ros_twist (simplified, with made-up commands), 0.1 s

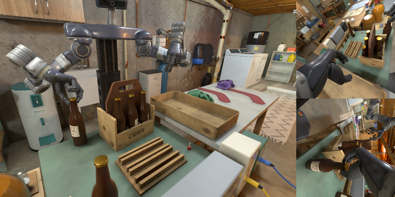R 378 -316 219, 52 14 -84, -21 98 3, 21, tips 15 28 124, 24 65 125, 6 63 125, -10 40 61, -21 40 55. L 429 152 332, -10 -14 -98, -82 58 1, 45, tips 15 -17 124, 24 -76 125, 7 -77 125, -10 -40 66, -21 -39 59. Base. Camera 1034 -359 463, -78 51 -36, 53 85 3

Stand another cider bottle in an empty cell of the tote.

right_twist: {linear: {x: -0.059, y: 0.062, z: 0.067}, angular: {x: 0.00, y: 0.00, z: 0.00}}
right_gripper: {position: 0.006}
right_thumb: {thumb_x: 0.010, thumb_y: 0.029, thumb_z: -0.010}
right_index: {index_x: -0.009, index_y: -0.012, index_z: -0.009}
right_middle: {middle_x: 0.000, middle_y: -0.011, middle_z: 0.000}
right_ring: {ring_x: 0.000, ring_y: 0.010, ring_z: -0.009}
right_little: {little_x: -0.006, little_y: -0.003, little_z: -0.018}
left_twist: {linear: {x: 0.000, y: 0.000, z: 0.000}, angular: {x: 0.00, y: 0.00, z: 0.00}}
left_gripper: {position: 0.045}
left_thumb: {thumb_x: 0.000, thumb_y: 0.000, thumb_z: 0.000}
left_index: {index_x: 0.000, index_y: 0.000, index_z: 0.000}
left_middle: {middle_x: 0.000, middle_y: 0.000, middle_z: 0.000}
left_ring: {ring_x: 0.000, ring_y: 0.000, ring_z: 0.000}
left_little: {little_x: 0.000, little_y: 0.000, little_z: 0.000}
cmd_vel: {linear: {x: 0.000, y: 0.000}, angular: {z: 0.00}}
